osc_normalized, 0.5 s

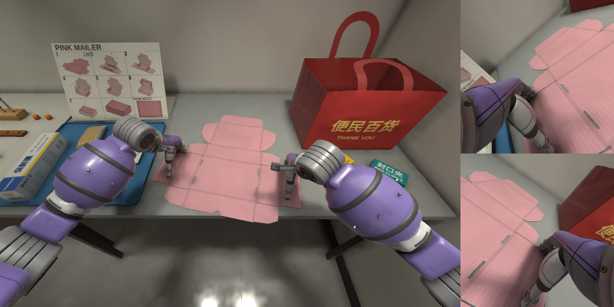R 490 -182 780, -9 2 -100, 98 -20 -9, 96, tips 15 -12 123, 21 106 124, 4 106 125, -13 107 122. L 567 187 780, -9 2 -100, -97 20 9, 96, tips 15 12 123, 21 -105 125, 4 -106 126, -12 -107 122. Base. Head 0 49. Camera 178 0 1264, 66 0 -75, 0 -100 0

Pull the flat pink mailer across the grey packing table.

[-0.114, -0.032, 0.003, 0.003, -0.001, 0.122, -1.00, 0.000, 0.000, 0.000, 0.000, 0.000, 0.000, 0.000, 0.000, 0.000, 0.000, 0.000, 0.000, -0.295, 0.008, 0.000, -0.004, -0.002, 0.122, -1.00, 0.000, 0.000, 0.000, 0.001, -0.001, -0.010, -0.002, -0.005, -0.006, 0.000, 0.000, 0.000, 0.000, 0.000, 0.000, 0.000, 0.000]
